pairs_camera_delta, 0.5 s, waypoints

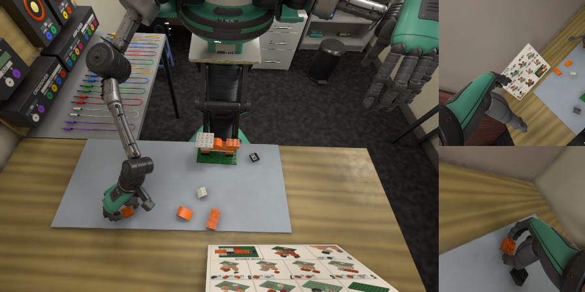R -309 216 687, -4 52 85, -85 43 -31, 41, tips 15 18 124, 23 74 126, 6 75 125, -10 40 66, -21 39 59. L 280 -124 384, -3 53 85, 28 -81 51, 96, tips 15 12 123, 21 -106 124, 4 -106 125, -13 -107 122, -28 -104 102. Base. Camera 739, 3 -53 -85

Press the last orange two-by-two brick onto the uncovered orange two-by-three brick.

R: position x=+0 y=+2 z=+4 rotation rx=-0.1 ry=+0.0 rz=+0.0 grip=-4 thumb thumb_x=+0 thumb_y=+4 thumb_z=+0 index index_x=+0 index_y=-4 index_z=+0 middle middle_x=+0 middle_y=-4 middle_z=+0 ring ring_x=+0 ring_y=+0 ring_z=+1 little little_x=+0 little_y=+0 little_z=+0 | L: position x=+0 y=+0 z=+0 | base forward=+0 left=+0 turn_left=+0.0
